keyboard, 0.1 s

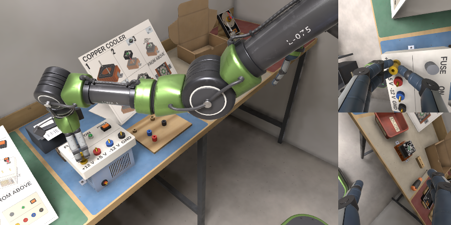R 341 531 913, -44 81 39, -21 -51 83, 126, tips 0 -75 146, 12 74 147, -12 74 147. L -288 557 524, 12 97 -20, -51 23 83, 7, tips 0 14 145, 12 -11 146, -12 -10 147. Base. Camera 703, -4 63 78, 100 7 0

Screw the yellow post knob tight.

L> d1 e12 x7
